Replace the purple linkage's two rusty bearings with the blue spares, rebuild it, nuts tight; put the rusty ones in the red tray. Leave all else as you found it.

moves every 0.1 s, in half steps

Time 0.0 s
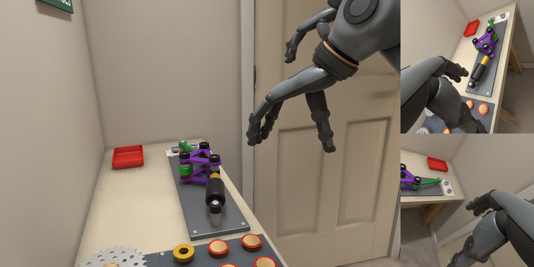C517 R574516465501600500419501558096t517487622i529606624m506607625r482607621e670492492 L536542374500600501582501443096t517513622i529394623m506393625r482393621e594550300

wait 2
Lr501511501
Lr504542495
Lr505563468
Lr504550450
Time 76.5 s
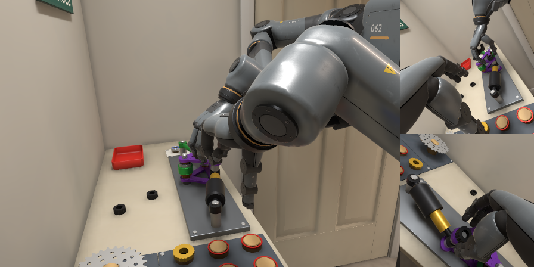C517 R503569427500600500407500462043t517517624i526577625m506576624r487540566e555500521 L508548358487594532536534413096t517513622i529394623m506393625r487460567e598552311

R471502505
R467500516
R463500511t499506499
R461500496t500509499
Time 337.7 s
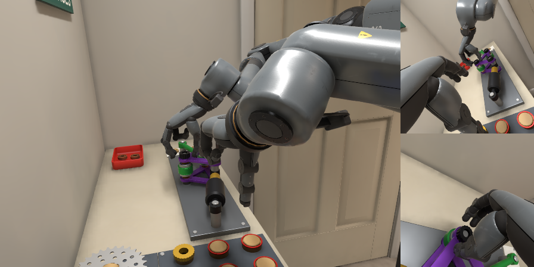C517 R484570435500600500401500514042t517517624i526576624m506576624r487540566e551518513 L507550362487594531536534413096t517513622i529394623m506392624r487460567e600513288

hold
hold
hold
Rt500500501
hold
hold
hold
Rt499500500
hold
hold
Rt500501500
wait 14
Rt500501500
hold
hold
Rt501502500
hold
hold
hold
hold
hold
hold
hold
hold
hold
hold
hold
hold
Rt500502500
hold
hold
Rt500506500i500496500m500495500
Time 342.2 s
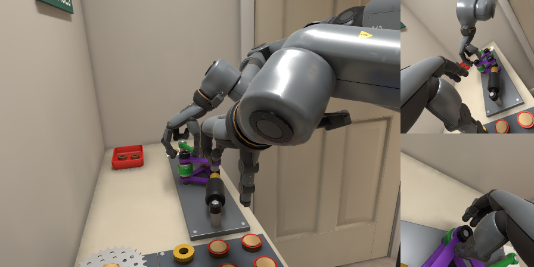C517 R484570435500600500401500513041t517518624i526575624m506576624r487540566e551518513 L507550362487594531536534413096t517513622i529394623m506392624r487460567e600513288

Rt500505500
Rt500505500i500496500m500495500
Rt500505500i500496500m500495500
Rt500505500i500496500m500495500
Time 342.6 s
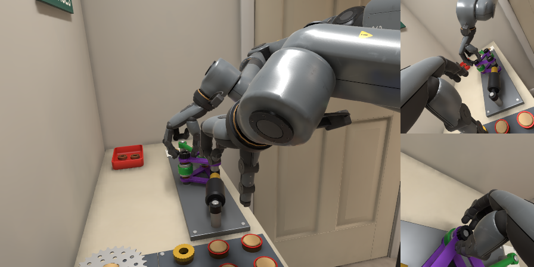C517 R484570435500600500401500513031t517522624i526570624m506569624r487540566e551518513 L507550362487594531536534413096t517513622i529394623m506392624r487460567e600513288

Rt500505500i500496500m500495500
Rt500506500i500496500m500495500
Ri500496500m500495500
Rt500501499i500496500m500501500
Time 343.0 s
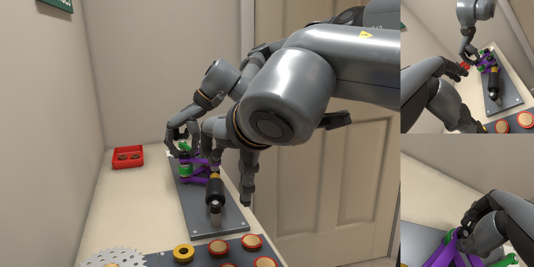C517 R484570435500600500401500513024t516525624i525565624m506565625r487540566e551518513 L507550362487594531536534413096t517513622i529394623m506392624r487460567e600513288

Ri500496500m500501499
Rt501507499i500499500m500497499
Rt502521495i500494498m500490497r500500498
Rt504533489i499488495m500485494r500500497
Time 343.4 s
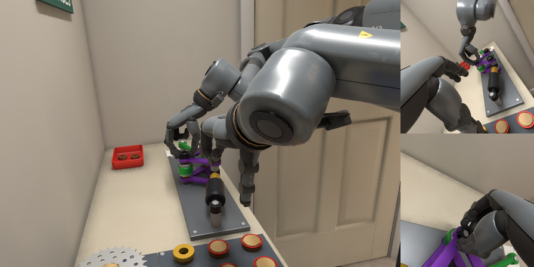C517 R484570435500600500401500513021t517527624i525564624m506564624r487540565e551518513 L507550362487594531536534413096t517513622i529394623m506392624r487460567e600513288

Rt504536485i499484494m500483492r500500497
Rr500500497
Rr500500497
Rt504534486r500500497
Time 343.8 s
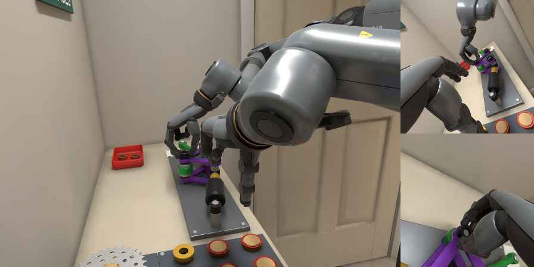C517 R484570435500600500401500513019t516528623i525564624m506564624r487540561e551518513 L507550362487594531536534413096t517513622i529394623m506392624r487460567e600513288

Rr500500497
hold
Rr500501498
hold
R497502501500508500500
